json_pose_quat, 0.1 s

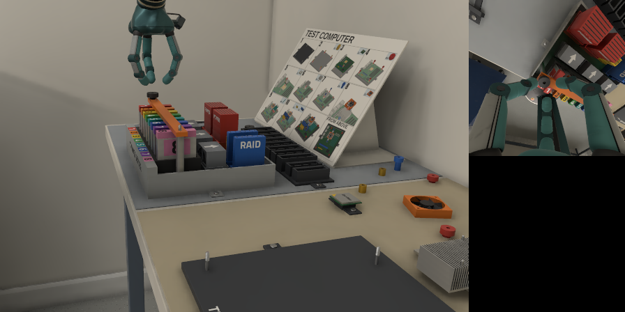R 550 -124 164, -7 -8 -99, -72 -69 10, 36, tips 0 -26 152, 23 13 153, -23 13 153. Base. Camera -360 -639 331, 89 32 -32, 34 -94 3
{"arm": {"position": [0.550, -0.124, 0.164], "rotation": [0.049, 0.919, -0.390, -0.015], "gripper": 0.036, "thumb": [0.000, -0.026, 0.152], "index": [0.023, 0.013, 0.153], "middle": [-0.023, 0.013, 0.153]}, "base": [0.000, 0.000, 0.000]}

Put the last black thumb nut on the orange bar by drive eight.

{"arm": {"position": [0.553, -0.129, 0.173], "rotation": [0.056, 0.970, -0.238, 0.005], "thumb": [0.000, -0.027, 0.153], "index": [0.024, 0.013, 0.153]}}
